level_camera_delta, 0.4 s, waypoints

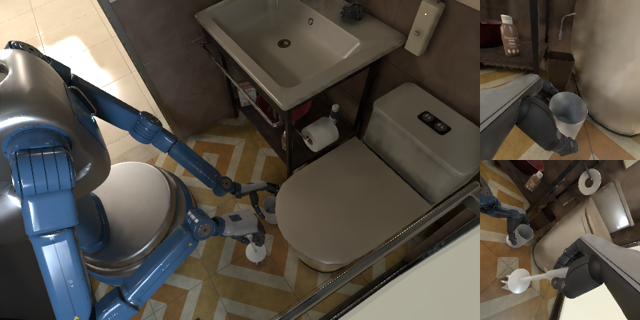R -133 1104 346, 18 95 -26, 83 0 56, 11, tips 21 49 176, 30 88 179, 6 74 176, -17 76 173, -39 78 155. L -53 1354 576, 47 74 -48, -72 0 -70, 116, tips 22 2 177, 30 -135 178, 6 -135 178, -18 -136 173, -40 -138 151. Camera 1446, -13 84 53, 99 15 0

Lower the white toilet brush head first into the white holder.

R500430510500485500489t503518494i499485495m500498499r500500500l500500500 L500500500501499501483t500491500i500509500m500509500r500509500l501505502
